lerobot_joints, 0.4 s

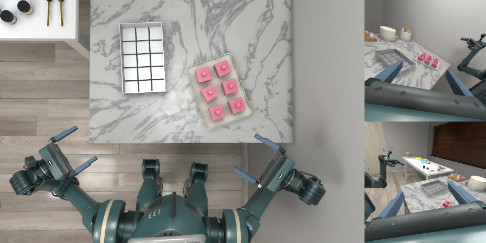R joints 53 37 20 126 105 -92 168, 351 -208 341, 44 89 -14, 87 -39 30, 110. L joints 19 45 49 128 -68 90 -2, 333 311 271, 63 -77 -15, -76 -64 11, 110. Torso joints 249. Base. Camera 408 13 1095, 3 -2 -100, 8 -100 2
{"right_j1.pos": 52.7, "right_j2.pos": 36.6, "right_j3.pos": 19.6, "right_j4.pos": 125.8, "right_j5.pos": 104.5, "right_j6.pos": -92.1, "right_j7.pos": 167.7, "right_grip.pos": 100, "left_j1.pos": 19.0, "left_j2.pos": 45.3, "left_j3.pos": 48.5, "left_j4.pos": 128.2, "left_j5.pos": -67.9, "left_j6.pos": 89.9, "left_j7.pos": -2.2, "left_grip.pos": 100, "t1.pos": 248.7, "forward.pos": 0.0, "left.pos": 0.0, "turn_left.pos": 0.0}

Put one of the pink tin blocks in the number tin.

{"right_j1.pos": 52.6, "right_j2.pos": 36.6, "right_j3.pos": 19.7, "right_j4.pos": 125.8, "right_j5.pos": 104.5, "right_j6.pos": -92.1, "right_j7.pos": 167.7, "right_grip.pos": 100, "left_j1.pos": 20.6, "left_j2.pos": 46.8, "left_j3.pos": 39.3, "left_j4.pos": 132.4, "left_j5.pos": -72.0, "left_j6.pos": 84.1, "left_j7.pos": 0.2, "left_grip.pos": 59, "t1.pos": 248.7, "forward.pos": 0.4, "left.pos": 0.0, "turn_left.pos": 0.0}
